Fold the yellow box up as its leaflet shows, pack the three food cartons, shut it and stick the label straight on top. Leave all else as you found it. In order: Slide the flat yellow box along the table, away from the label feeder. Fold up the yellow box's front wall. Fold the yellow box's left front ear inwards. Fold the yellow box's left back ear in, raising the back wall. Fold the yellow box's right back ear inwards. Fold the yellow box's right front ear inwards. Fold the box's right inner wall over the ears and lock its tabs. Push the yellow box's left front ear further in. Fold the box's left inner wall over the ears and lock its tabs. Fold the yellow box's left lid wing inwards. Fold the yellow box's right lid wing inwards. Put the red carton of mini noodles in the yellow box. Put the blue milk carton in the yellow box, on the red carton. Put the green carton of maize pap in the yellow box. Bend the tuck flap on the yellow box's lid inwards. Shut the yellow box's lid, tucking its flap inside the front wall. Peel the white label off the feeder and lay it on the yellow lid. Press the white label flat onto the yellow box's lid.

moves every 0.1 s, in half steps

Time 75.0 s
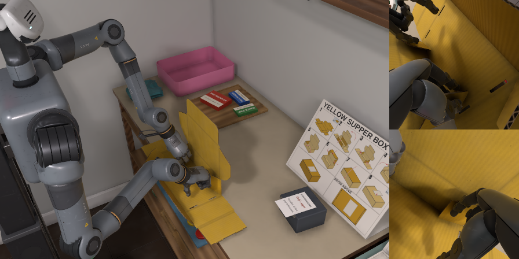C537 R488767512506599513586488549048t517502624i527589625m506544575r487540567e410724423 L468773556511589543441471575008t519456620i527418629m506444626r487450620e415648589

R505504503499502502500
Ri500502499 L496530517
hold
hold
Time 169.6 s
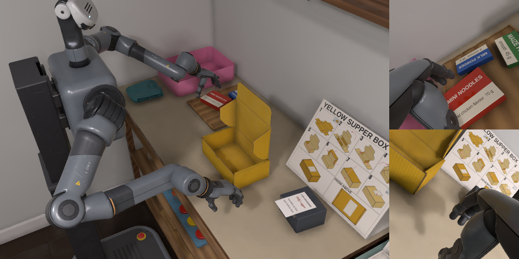C537 R509756481512599505589487544052t517512623i527581625m506581624r484581620e402701429 L503759661501600500424501435096t517517619i529392622m506390623r482391620e395685661

L564508526498484503500t500499501i500501500m500501500
L526502512t500495502i500502501m500501501
Lt500490502i500504501m500502500
Lt499500500i500498499m500499500
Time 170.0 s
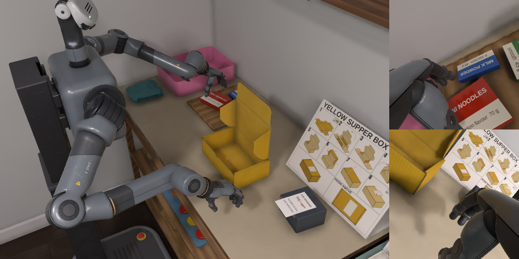C537 R509756481512599506589486544052t517512623i527581625m506581624r484581620e402701429 L509760663500600499428500431096t517509622i529396624m506393624r482391620e403688658

Lt500504499
Lt500506499
hold
hold
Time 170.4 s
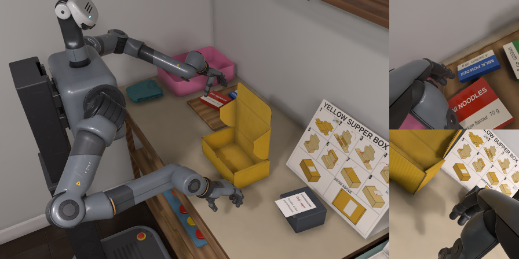C537 R510757481512599506589487544052t517512623i527581625m506581624r484581620e402701429 L509760663500600500428500431096t517515621i529392622m506391624r482391620e403688658

hold
L499528497502502501500
L502554494502504501500e511520490
L504552493
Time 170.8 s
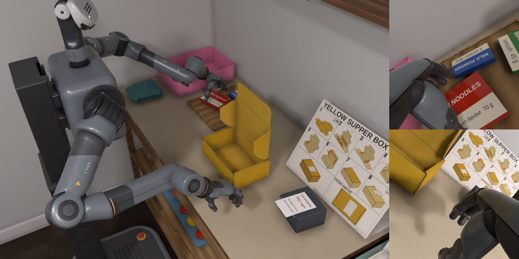C537 R509756481512599506589486544052t517512623i527581625m506581624r484581620e402701429 L509767663499600500426500432096t517515621i529392622m506391624r482391620e404690657

L503532499
L498528499
L498526499
L500516500
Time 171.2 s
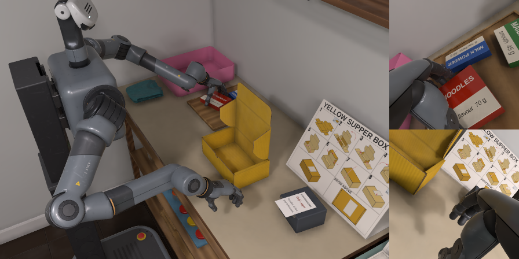C537 R509756481512599506589486544052t517512623i527581625m506581624r484581620e403701429 L509773662499600500426500432096t517515621i529392622m506391624r482391620e406694655

hold
L500500500
hold
hold
hold
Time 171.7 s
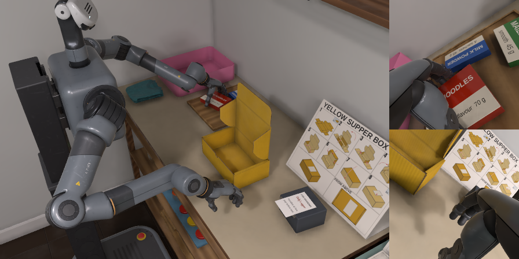C537 R509756481512599505589487544052t517512623i527581625m506581624r484581620e403701429 L509773662500600500426500432096t517515621i529392622m506391624r482391620e406694655

L500498500
hold
L500498500
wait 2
Lt500495502i500502502m500503501r500503501
Lt500490503i499507503m500509501r501508501
Lt500488502i499512502m500512500r501512501
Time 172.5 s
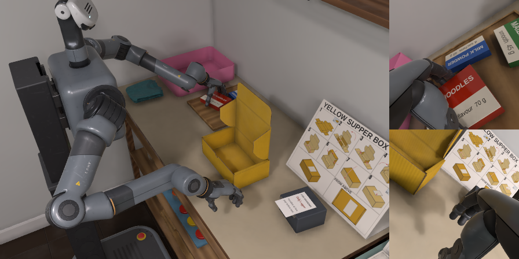C537 R509756481512599506589487544052t517512623i527581625m506581624r484581620e403701429 L509773662500600500426500432096t517511623i529393623m506394625r482394621e406694655

Lt500501500i500501501m500499500r500504500
Lt500497501i500499500m500496500
Lt500489503i500501501m500498501r500498500
Lt500485503i500507502m500502500r500501500
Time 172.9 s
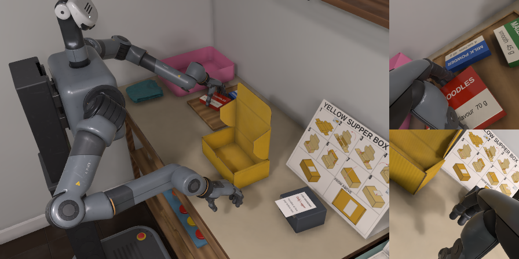C537 R509756481512599506589486544052t517512623i527581625m506581624r484581620e403701429 L509773662500600500426500432096t517508623i529395624m506395625r482398621e406694655

Li500507502r500503501
L500496500t500486502i499512503m500506500r500505501
L500478500t500485502i499513503m500507500
L502452501499502497500
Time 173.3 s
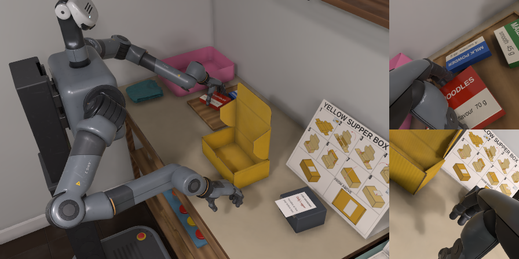C537 R510757481512599505589487544052t517512623i527581625m506581624r484581620e403701429 L509771662500600500426500432092t516506624i529398625m506399625r483399621e405693656

L501424498t501484503i499510502
L495412490e488454519
L480434457500504500500e480464516
L462470421502510501500e471484512
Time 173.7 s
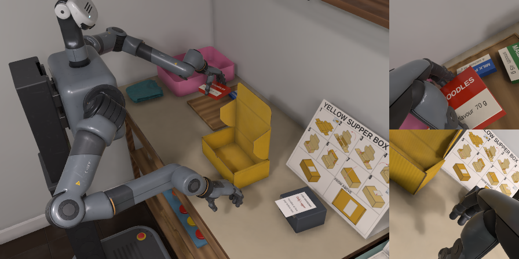C537 R509756481512599505589487544052t517512623i527581625m506581624r484581620e403701429 L508755658501600500425501434091t517507624i529399625m506399624r483399621e401685659

L454488404503510499500e471498508
L454490402501510498500e475500506
L454490402501512498500e481500504
L453490403501512498500
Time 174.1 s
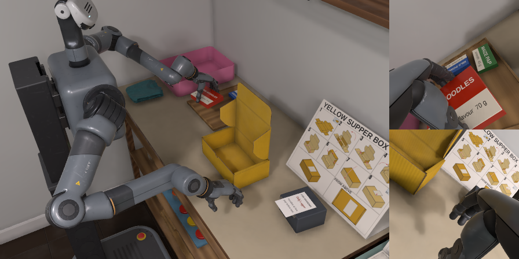C537 R509757481512599505589487544052t517512623i527581625m506581624r484581620e403701429 L498752637503600502420504441091t517507624i529399625m506399624r483399621e396685661

L453488403500510500500
L454490402500510500500
L454490402501512498500
L455488403501512498500e513518491
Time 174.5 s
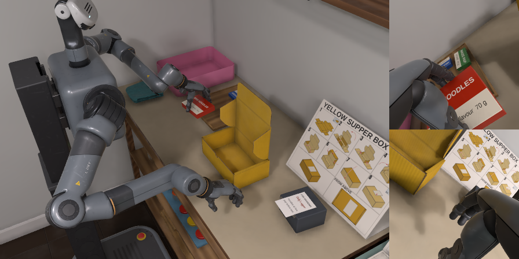C537 R509756481512599505589487544052t517512623i527581625m506581624r484581620e403701429 L488749616505600503415506447091t517507624i529399625m506399624r483399621e395688660

L455488403501510498500e521520490
L460490403501510498500
L481492403500508500500
L506494404499506502500
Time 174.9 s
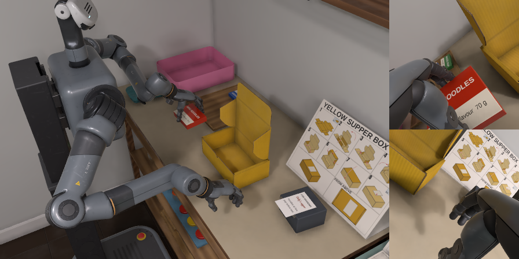C537 R509756481512599505589486544052t517512623i527581625m506581624r484581620e403701429 L480747594507600503412508453091t517507624i529399625m506399624r483399621e402695656

L531498406e587536446
L546500406e596528435
L553500406e589526427
L553498406e581520421
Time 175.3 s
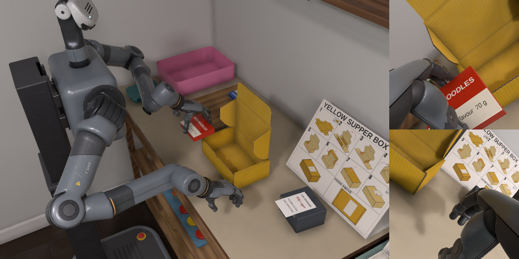C537 R510757481512599505589487544052t517512623i527581625m506581624r484581620e402701429 L489747574506600503411507454091t517507624i529399625m506399624r483399621e421702642

L552498407e573512419
L554500416e563506419
L575504441499500502500i500508502m500504501e553498432
L596510469497500505500e544488443
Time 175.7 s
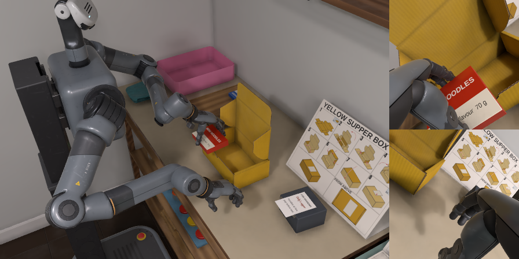C537 R509756481512599505589487544052t517512623i527581625m506581624r484581620e402701429 L500747557505600503411506455091t517507624i529399625m506399624r483399621e436704625

L604512481493502507500e539484446
L600510485494502506500e536480447
L559506493496500502500
L519500500
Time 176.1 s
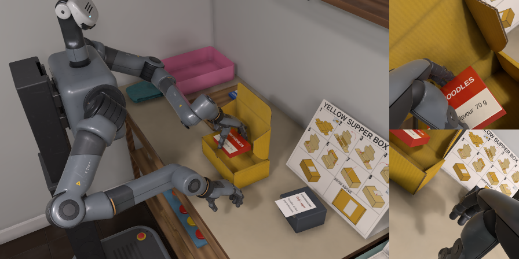C537 R510757481512599505589487544052t517512623i527581625m506581624r484581620e402701429 L521750552500600500411500455092t517506624i529398625m506399625r483399621e444700614

hold
hold
L501500503
hold
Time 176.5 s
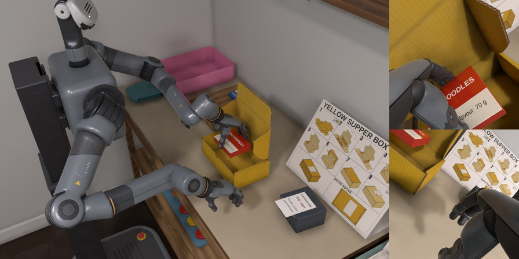C537 R509756481512599505589486544052t517512623i527581625m506581624r484581620e402701429 L522750552500600500411500455092t517506624i529398625m506399625r483399621e443700614

L501512498
L502532497501498498500
L502550497
L501560498
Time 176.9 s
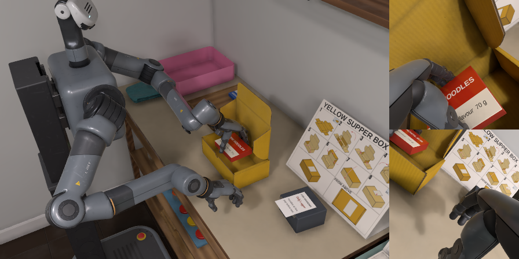C537 R509756481512599505589486544052t517512623i527581625m506581624r484581620e403701429 L522756552501600500411501454092t517506624i529398625m506399625r483399621e443703612

L500564500
L500564500500500500500e494516487
L499556502e496512488
L499540502e496510491
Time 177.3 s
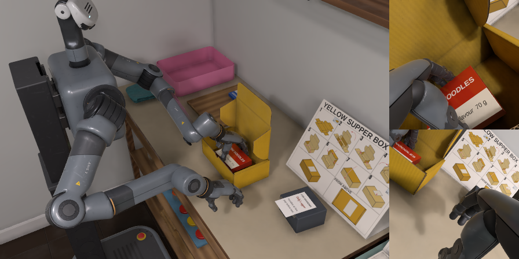C537 R509756481512599506589487544052t517512623i527581625m506581624r484581620e403701429 L522770552500600500411500454092t517506624i529398625m506399625r483399621e441707609

L500528500
L500522500
L499516502
hold
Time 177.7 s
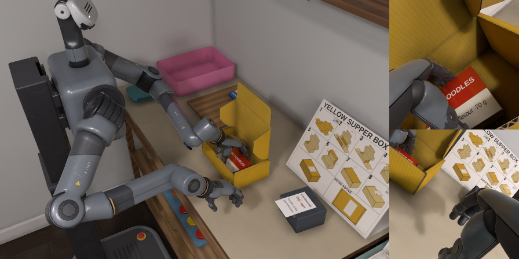C537 R509756481512599506589486544052t517512623i527581625m506581624r484581620e403701429 L522774552501600500411501454092t517507624i529398625m506399625r483399621e441708608

hold
hold
L502500501
Lt501485503i500509502r499503501
Li500508502r499503501
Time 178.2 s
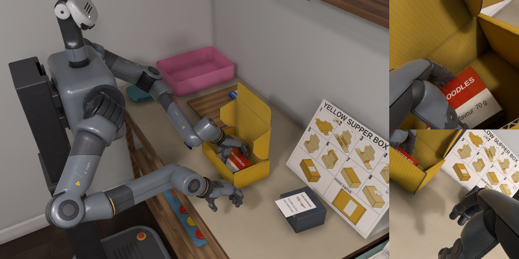C537 R509757481512599506589486544052t517512623i527581625m506581624r484581620e402701429 L523774552500600500411500454092t517507624i529398625m506399625r483399621e441708608

hold
L500500500i501507502r499502500
Li501508502r499502500
Li501508502r499502500
Li501508502r499503501
L500500500500500500500i501508502r499503501
Li501508502r499503501
Li501508502r499502500
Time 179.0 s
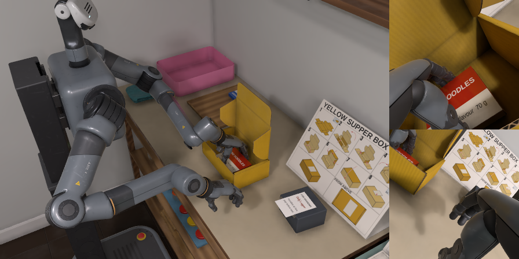C537 R509756481512599506589487544052t517512623i527581625m506581624r484581620e403701429 L522774552500600500411500454092t517507624i529398625m506399625r483399621e441708608

Li501508502r499502500
Li501508502r499502500
Lt501490502i500505501m500503500r499502500
Lt500498500i500501500m500501500r500501500
Lt500501500i500499500m500499500r500499500
Lt500501500i500498500m500498500r500498500
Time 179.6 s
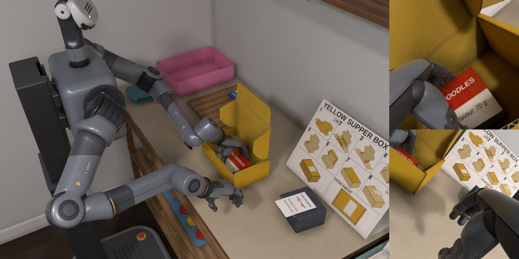C537 R509757481512599506589487544052t517512623i527581625m506581624r484581620e403701429 L523774551500600500411500454094t517509623i529397624m506399625r483399621e441708607

Lt500501499i500498499m500497500r500497500
Lt500501500
hold
Li500498499
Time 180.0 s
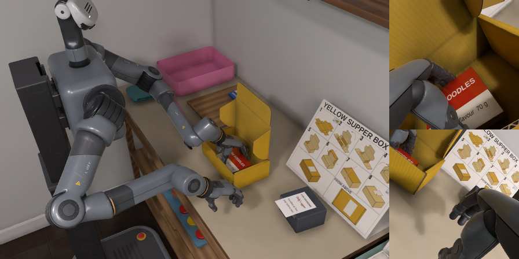C537 R509756481512599506589487544052t517512623i527581625m506581624r484581620e403701429 L523774552500600500411500454096t517511622i529397624m506396625r482396621e441708607

hold
Li500497499
hold
Li500496499
hold
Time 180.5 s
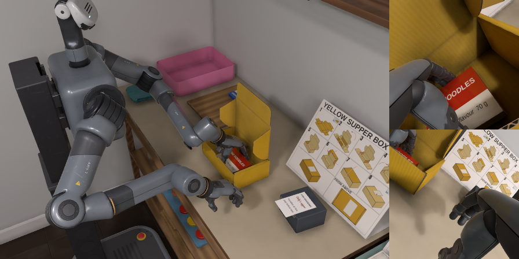C537 R509756481512599506589486544052t517512623i527581625m506581624r484581620e403701429 L523774551500600500411500454096t517511623i529395624m506396625r482396621e441708607

Li500499500
L500496500i500501500
L497488501
L497478501m500499500r500498500
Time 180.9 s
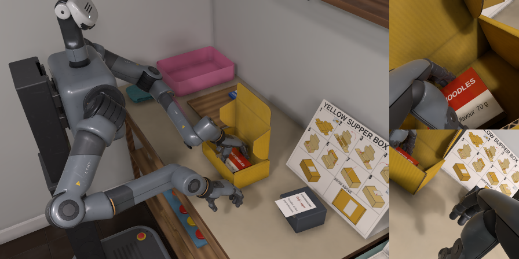C537 R509757481512599506589487544052t517512623i527581625m506581624r484581620e403701429 L522773552500600500411500454096t517511623i529397625m506396625r482396621e441708608

L499470502
L500472500
L500484500t500501500m500499500
hold
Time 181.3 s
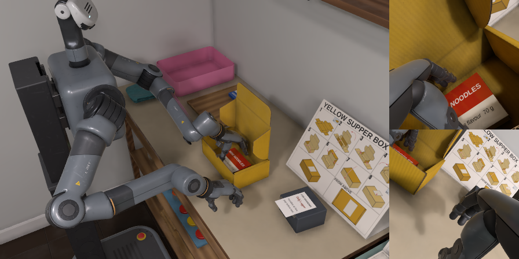C537 R509756481512599506589486544052t517512623i527581625m506581624r484581620e403701429 L522768552500600500411500454096t517511623i529399625m506395625r482394621e441706609

Lt500501500
hold
L498490499501500498500t500494501i500502499m500503499r500505500
L496462500t500490501i499508499m500509499r501510500
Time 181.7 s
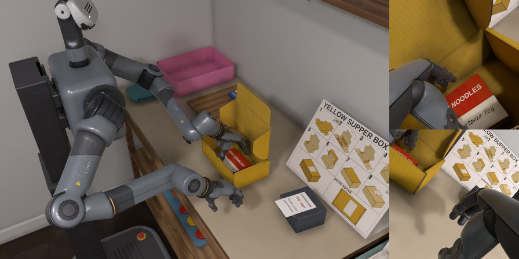C537 R509757481512599506589487544052t517512623i527581625m506581624r484581620e403701429 L522766551501600500411501454093t517508623i528400625m506397625r482397621e441706610

L492438502502500497500t500490501i499511500m500511500r501512500
L492430502502500497500t500492500i500505500m500513500r501512500e509476520
L476440504502500497500t500495500i500505500m500506500r500505500
L440462509503500495500t500495500m500505500r500504500
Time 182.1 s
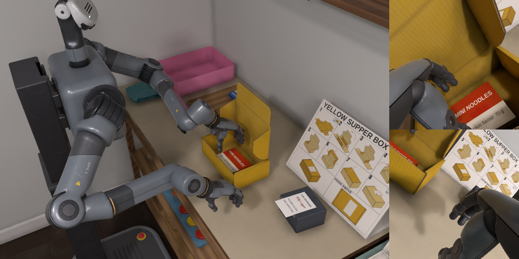C537 R510757481512599506589487544052t517512623i527581625m506581624r484581620e403701429 L518752552504600502411505454072t517498624i528410625m506409624r483409621e442703615

L408482515503500495500t500493500i500505500m500501500
L396488519505500496500t500499500i500501500r500501500e463514550
L402492528504500498500t500501500m500501500r500501500e462508552
L420496551t500502500i500499500e453504563
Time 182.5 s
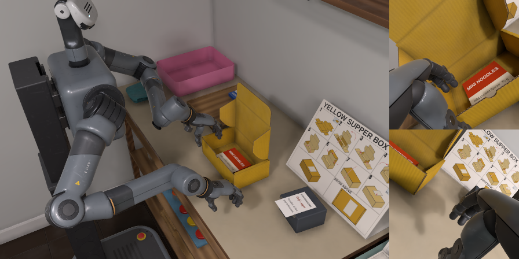C537 R509756481512599506589486544052t517512623i527581625m506581624r484581620e403701429 L496749558508600504412509454068t517495624i527412625m506411624r484411621e434705626

L437500573502500501500i500499500e443498575
L447502587e433490578
L450502594e426480579
L451502595e418472576
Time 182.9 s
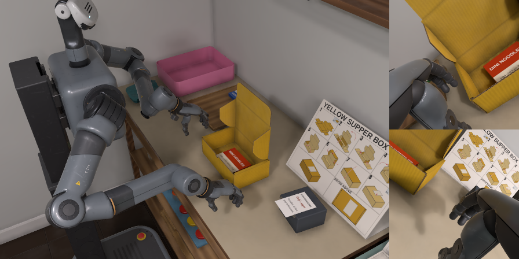C537 R509756481512599506589487544052t517512623i527581625m506581624r484581620e403701429 L485749577508600504412509454068t517496624i527411625m506411624r484411621e419703643

L457502594e417466568
L475502591e423460558
L502504589499500502500e439458544
L533510585e464462527
